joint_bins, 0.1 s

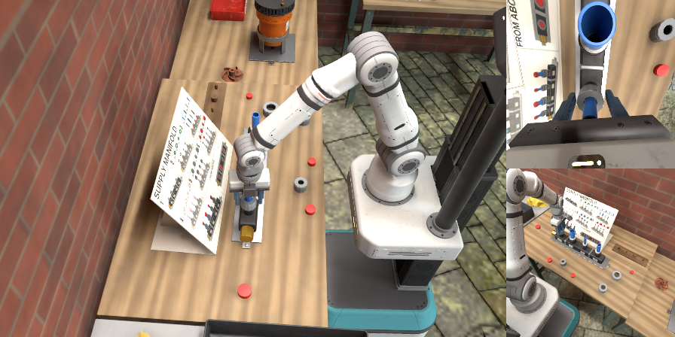R joints -15 19 117 -1 44 101, 497 116 104, 1 -1 -100, -100 -9 -1, 56. Torso joints 429. Base. Camera 476 941 1276, 1 -63 -78, -100 -2 1

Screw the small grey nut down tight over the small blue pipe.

128 128 128 128 128 84 130 128 128 128 128
